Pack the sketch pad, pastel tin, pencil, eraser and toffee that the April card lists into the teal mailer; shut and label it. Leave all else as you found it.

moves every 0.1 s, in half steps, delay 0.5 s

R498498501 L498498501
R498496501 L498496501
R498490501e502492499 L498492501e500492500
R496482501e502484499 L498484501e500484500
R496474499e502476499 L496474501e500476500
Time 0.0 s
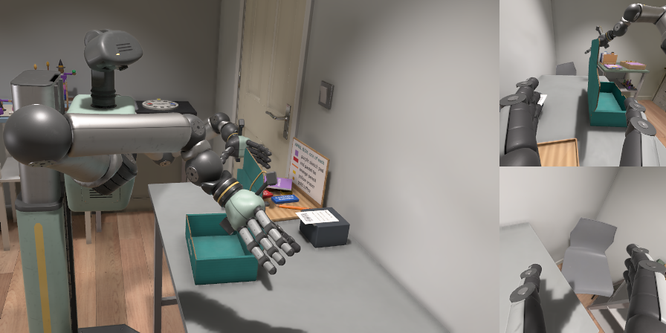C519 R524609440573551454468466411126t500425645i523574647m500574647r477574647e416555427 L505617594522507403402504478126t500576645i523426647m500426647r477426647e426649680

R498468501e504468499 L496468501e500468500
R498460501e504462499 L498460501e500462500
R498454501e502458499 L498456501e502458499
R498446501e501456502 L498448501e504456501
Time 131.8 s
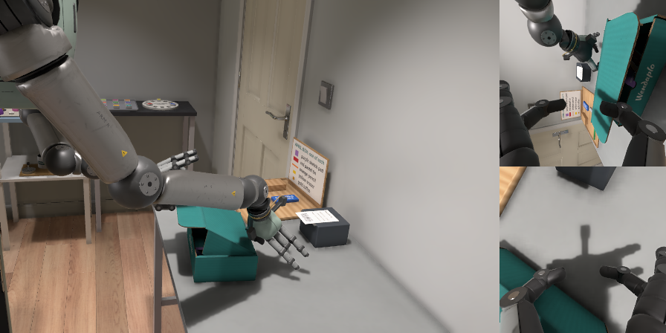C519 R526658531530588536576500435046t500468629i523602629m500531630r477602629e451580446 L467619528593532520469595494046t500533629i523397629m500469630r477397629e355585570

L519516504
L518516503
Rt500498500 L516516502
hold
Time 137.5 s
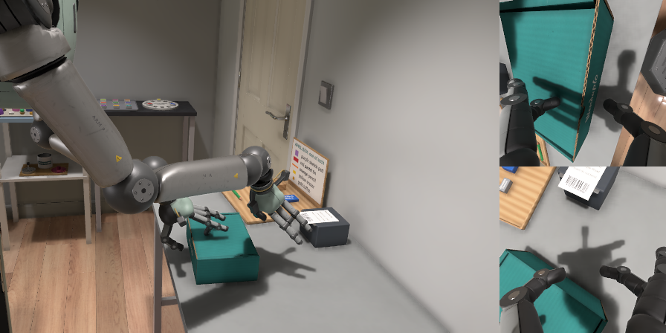C519 R526639531530588536577500436046t500467629i523602629m500531630r477602629e449582443 L474654524545588513415547475062t500540637i523410639m500460636r477402633e370593551

R511490426501494498500e492512454 L493484500t500493492m500510494
R505488424505486494500t500496505m500504505 L499456502500500503500t500490492m500511494r500496497
R497490438508476489500t500492510m500508510 L511422506t500490495m500502497
R485492459512470487500t500489513m500507512 L532426514501500496500m500503499
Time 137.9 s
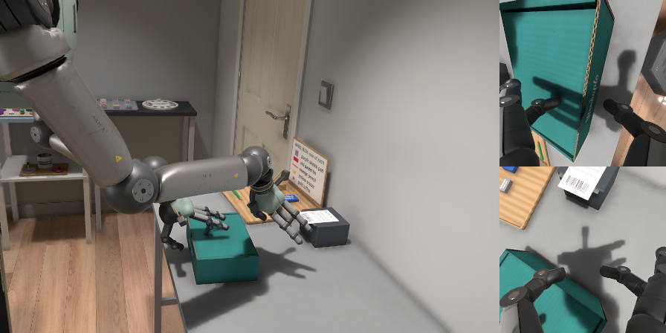C519 R526639529530588536577500436046t500467629i523602629m500531630r477602629e449582442 L474653525546588513416547475061t500540637i523405636m500461637r477402633e370593551

R482496474512468487500t500488512m500507511 L564456531504500488500t500500503
R480496483511468486500m500508507 L586482542505500484500t500504506i500502501m500508498r500503503
R479496484511468486500m500506504 L594492545506500482500t500506501i500500499m500502500r500499500
R478498486512468487500t500499501 L595494543506500482500t500501498i500499499
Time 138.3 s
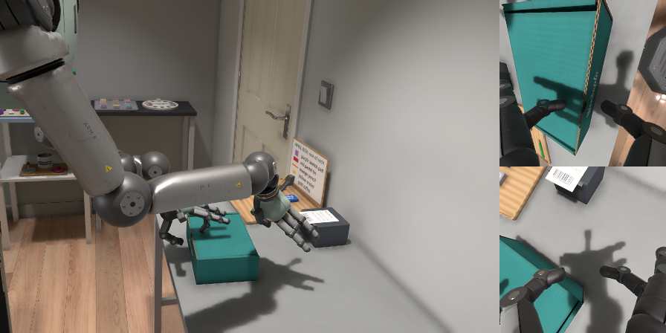C519 R528637515530586541581499442050t500466631i523602629m500533633r477602629e445585431 L474647525544589513415546475043t500532630i523398629m500472631r477398629e376593557

R478498489512468487500 L595492543504500481500t500499497r500499499
R480498490511470486500 L594494545506500479500
R480498490512468484500 L595494546506500479500t500497499
R482498491512472487500 L595496546506500479500t500496499i500501501m500503499r500499499
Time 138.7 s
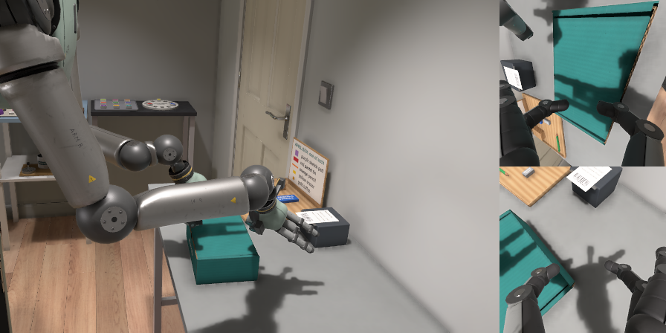C519 R524636510527579555593493463074t500452645i523602629m500544645r477602629e443586421 L489638532552584515419554477037t500531632i523399630m500476630r477398630e381593554

R486496492509478492500 L595494546506500479500t500493498i500505504m500508497r500501501
R489498494505486494500 L595494546504500481500t500499500i500501500m500501500r500498498
R494498498502494497500 L595494546504500481500t500499500m500497501r500497497e568482509
L591502545504500481500t500500501i500497498m500495502r500497497
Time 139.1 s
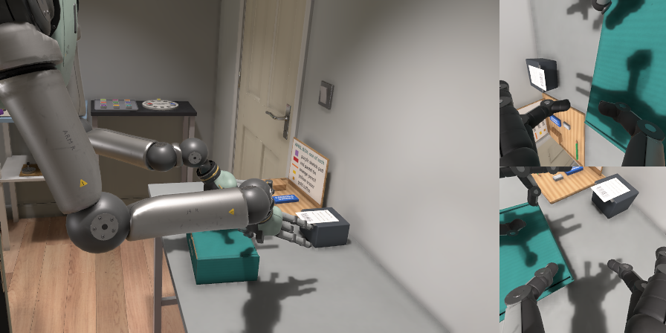C519 R520635507521571567598485485077t500452645i523602629m500546646r477602629e442586414 L510637542563575519427566479038t500531629i523397628m500475630r477399631e389593550

L583518542505500484500i500499499r500497497
L564528531503500490500i500499500
L541528518
L520520507
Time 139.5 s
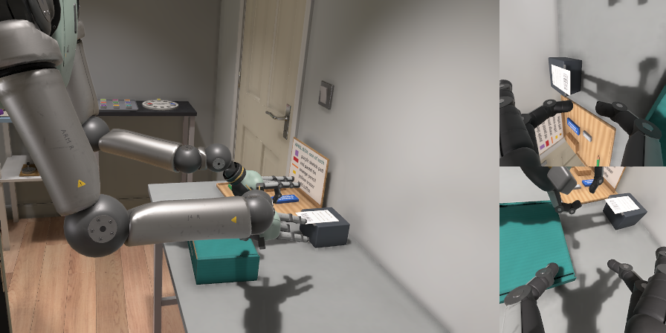C519 R517635506515566574598479498076t500453645i523602629m500546646r477602629e443585412 L532637552572565522437576482030t500527628i523400631m500479629r477400631e403591550

L506508502
hold
hold
hold
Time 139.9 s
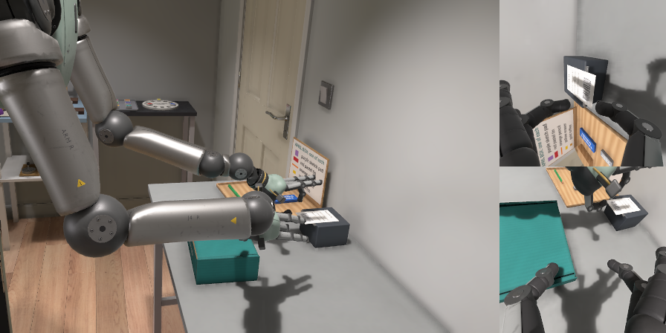C519 R517635506515566574598479499076t500453645i523602629m500546646r477602629e443585412 L549641560578558524445582483034t500527629i523397629m500475630r477400631e416586550

hold
hold
L499498502
hold
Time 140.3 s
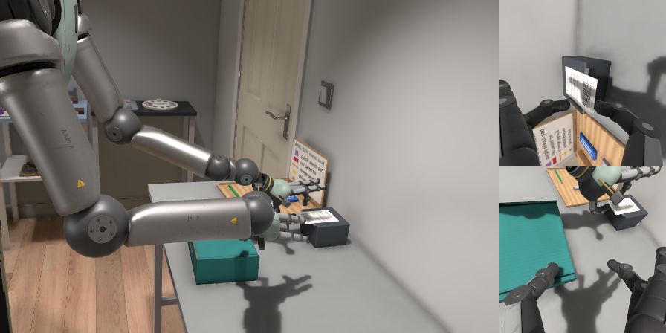C519 R517635506515565574598479499076t500453645i523602629m500546646r477602629e443585412 L550643560578558524445582483034t500527629i523397629m500475630r477400631e418585550

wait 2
L498512503501500498500
L500524507501498498500
L504528511
L509524512500498500500t500498500m500502500r500497498
L513516510t500495500m500505500
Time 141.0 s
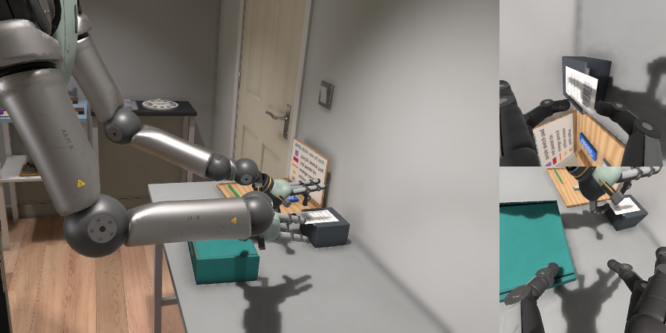C519 R517635506515566574598479499076t500453645i523602629m500546646r477602629e443585412 L550643560578558523445582483034t500527629i523397629m500475630r477400631e418585550

L514508508t500491500m500508500
L509500504t500490500m500510500
Lt500500499i500501501m500502499r500501500
L497496500t500503500i500501500m500501500r500499500
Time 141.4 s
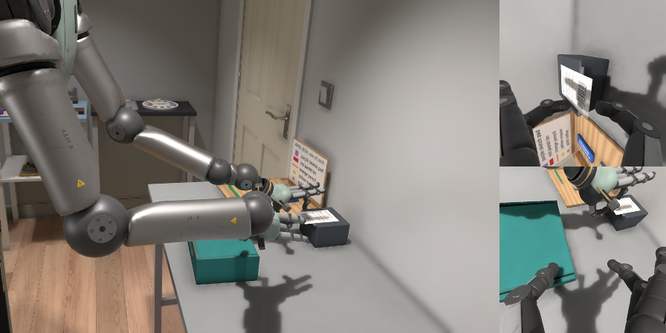C519 R517635506515566574598479499076t500453645i523602629m500546646r477602629e443585412 L551649562578557525445582483034t500527629i523397629m500475630r477400631e422583549

Lt500501500m500502500
Lt500497500i500499499m500504500
Lt500495500m500505500
Lt500494500m500505500
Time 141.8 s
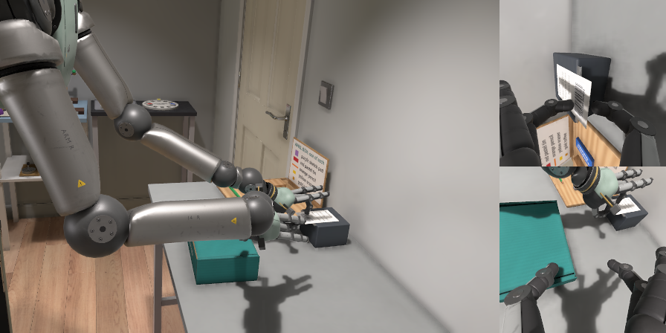C519 R517635506515566574598479499076t500453645i523602629m500546646r477602629e443585412 L554651563578557525445582483018t500519629i523397629m500483631r477398629e426581548

Lm500505500
Lt500496500i500498498m500505500
Lt500496500m500505500
Lt500496499m500505500
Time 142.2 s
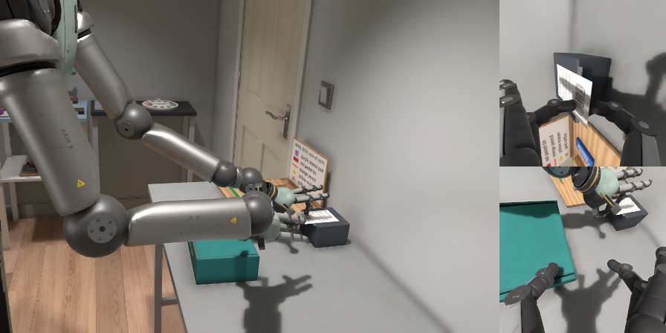C519 R517635506515566574598479499076t500453645i523602629m500546646r477602629e443585412 L554651563578557525445582483017t500520629i523401632m500485630r477397629e426581548

Lt500496499m500500501
Lt500495499
Lt500499498i500498498m500503498r500501501
Lt500499498i500501501m500506497r500505504
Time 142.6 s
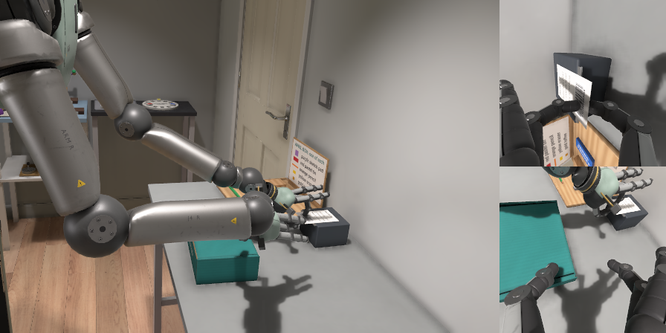C519 R517635506515566574598479499076t500453645i523602629m500546646r477602629e443585412 L554651563578557525445582483006t500515629i523399631m500491630r477397629e426581548

L499496502i500503503r500506505
L499486502i500504503m500505498r500506505
L500476500i500504503r500506505
R497498500 L500468500t500498499i500503503r500506505
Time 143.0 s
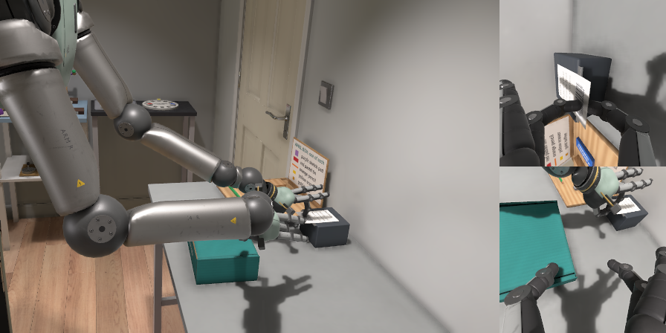C519 R517635506515566574598479499076t500453645i523602629m500546646r477602629e443585412 L554650563578557525445582483004t500513630i523400631m500491631r477397629e426581548

L498462499t500497499i500505503m500502499r500507505
L498460499i500504503m500502499
L497454500i500501501
L497440500m500502499r500503502
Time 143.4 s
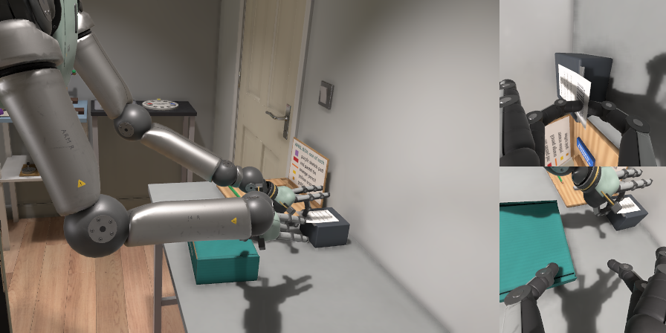C519 R517635506515565574598479499076t500453645i523602629m500546646r477602629e443585412 L555649563578557525445582483001t500513629i523404635m500494630r477403634e425582549

L492430497m500503499r500503502
L480430487498500503500
L461438479497500508500
L438460466498502513500e458518509
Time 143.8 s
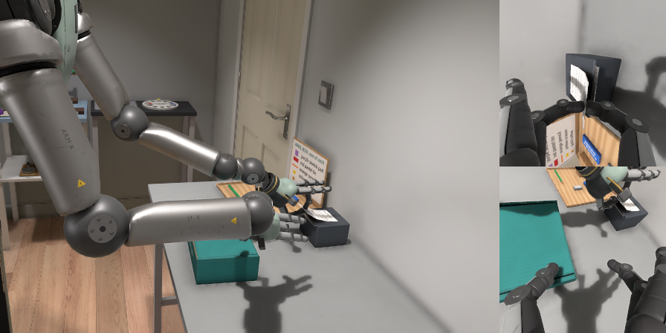C519 R517635506515565574598479499076t500453645i523602629m500546646r477602629e443585412 L555641563578557525445582483000t500511628i523410640m500495629r477410639e422583550

L418482456495504516500t500498499e451518509
L411492451494504518500
L411496451494504518500
L410500450496504519500
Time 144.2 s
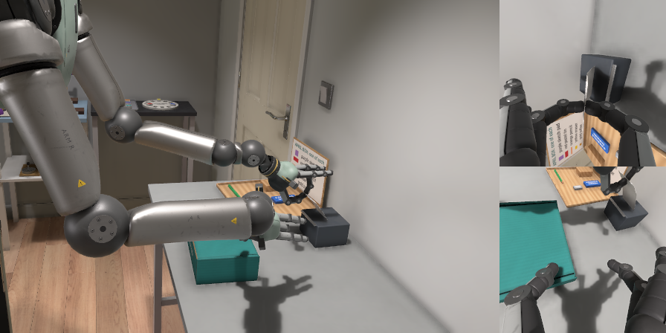C519 R517635506515566574598479499076t500453645i523602629m500546646r477602629e443585412 L552626561577559524444581482000t500511628i523407637m500496629r477413641e416586552

L409500452494502521500
L410500453494502521500
L410498453494504521500
L415498454496504519500
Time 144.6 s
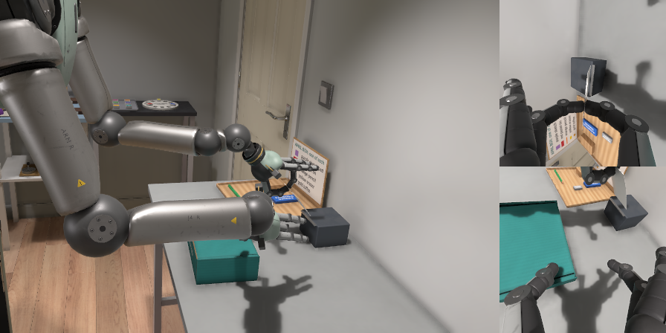C519 R517635506515566574598479499076t500453645i523602629m500546646r477602629e443585412 L534622552570569520434573481000t500511628i523407637m500496629r477413641e404590553

L421500459497502518500
L442500471496502515500
L463500482497502510500
L480500490
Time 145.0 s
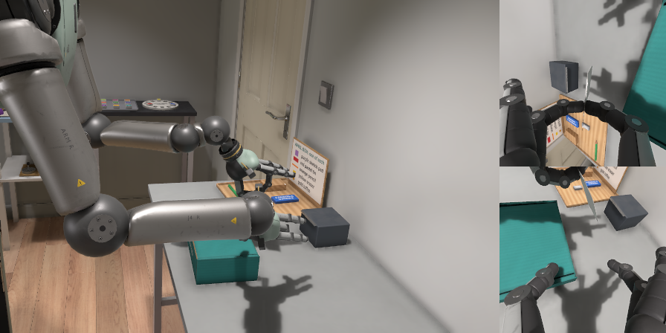C519 R517635506515565574598479499076t500453645i523602629m500546646r477602629e443585412 L514623541559579516423561481000t500511628i523407637m500496629r477413641e395591557

hold
hold
hold
L498514499500498500500
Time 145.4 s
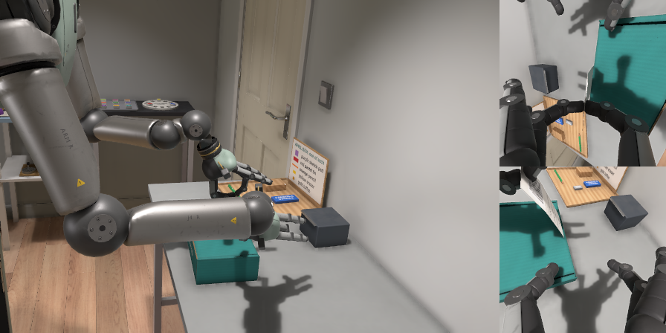C519 R517635506515566574598479499076t500453645i523602629m500546646r477602629e443585412 L501622534551585512417552481000t500511628i523407637m500496629r477413641e394590564

L498528496
L489532494
L478530493
L468530493
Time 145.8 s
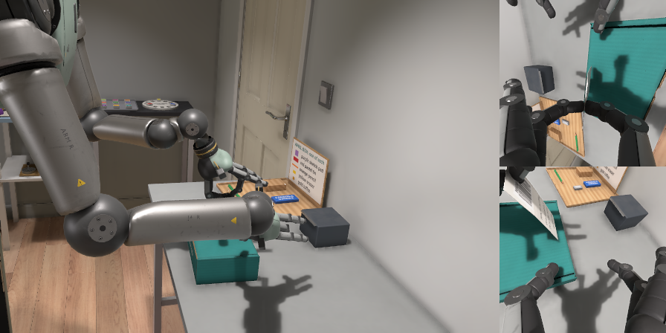C519 R517635506515566574598479499076t500453645i523602629m500546646r477602629e443585412 L498623532549586512416550481000t500511628i523407637m500496629r477413641e394590565

R498500503 L465526494
R494502515 L468528493
R490504530 L472532494499500502500
R488508543 L475534494
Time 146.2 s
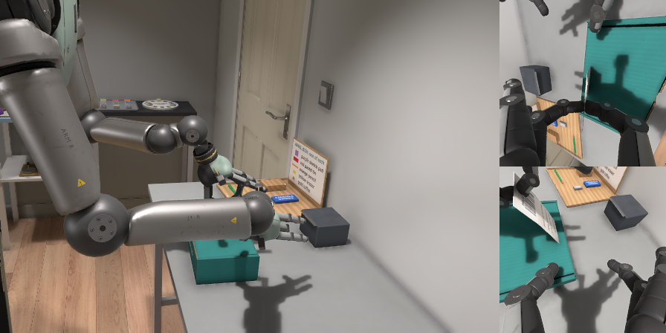C519 R517635506515566574598479499076t500453645i523602629m500546646r477602629e443585412 L497628531549587512416550480000t500511628i523407637m500496629r477413641e390591562

R487512555 L476534495499500502500
R485514561 L482532497498500503500
R484512558 L487528498499500504500
R483512557 L494516498
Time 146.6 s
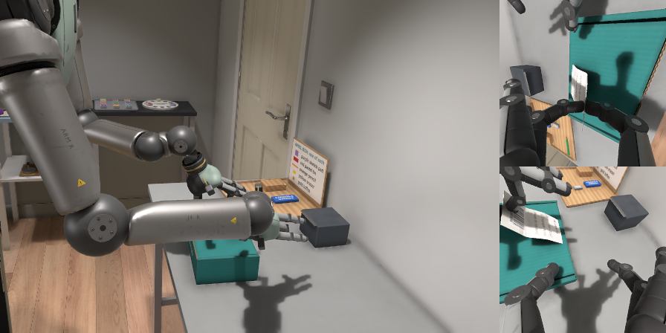C519 R516636508515566574598479499076t500453645i523602629m500546646r477602629e443585414 L490635530549587512416550480000t500511628i523407637m500496629r477413641e384591562

R486514549500500500500
R489516534 L498498499
R493518520
R495518506
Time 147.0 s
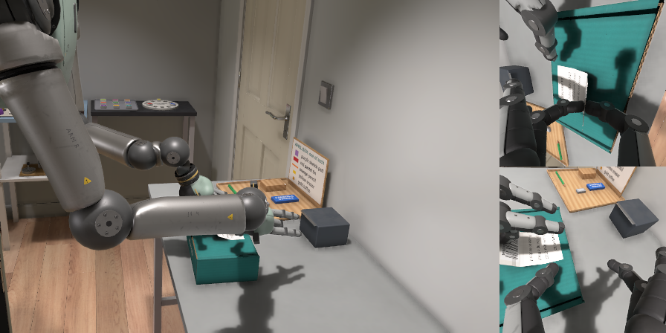C519 R513639520515566574598479499076t500453645i523602629m500546646r477602629e442586422 L486643529547588511415548479000t500511628i523407637m500496629r477413641e379592559

R497518500
R498516499
L500500500499500502500
hold
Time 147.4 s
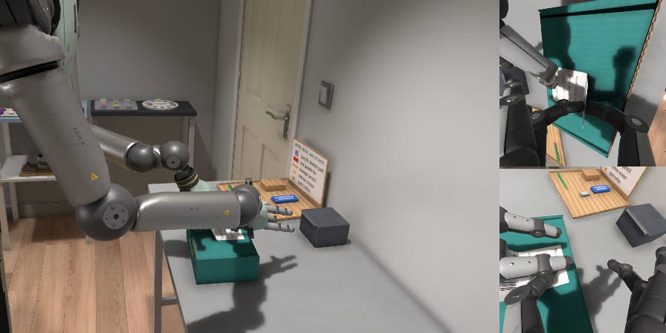C519 R511642529514566574598480499076t500453645i523602629m500546646r477602629e442587427 L486644529546588511414547480000t500511628i523407637m500496629r477413641e379592558

Rt500498500
Lm500502499
Rt500498501 Lt500499500m500501500
Lt500501500m500499500
